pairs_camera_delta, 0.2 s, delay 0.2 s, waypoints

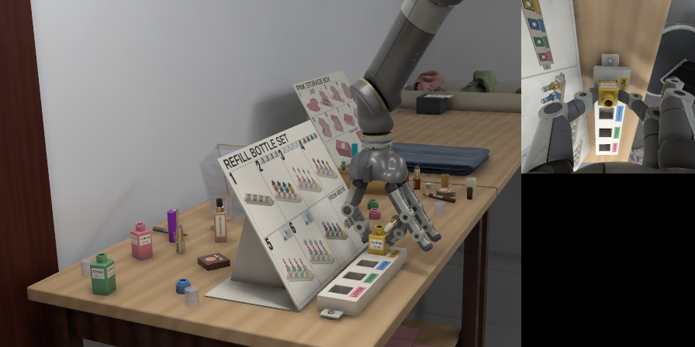R 237 120 1483, 6 97 22, 88 5 -47, 27, tips 0 -27 175, 30 103 173, 0 23 177, -30 103 173. Base. Camera 543, -3 -97 -24

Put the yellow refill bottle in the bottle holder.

position x=+1 y=+10 z=+2 rotation rx=+0.0 ry=+0.0 rz=-0.2 grip=-15 thumb thumb_x=+0 thumb_y=+27 thumb_z=-11 index index_x=+0 index_y=+5 index_z=-4 middle middle_x=+0 middle_y=-40 middle_z=-20 ring ring_x=+0 ring_y=+5 ring_z=-4
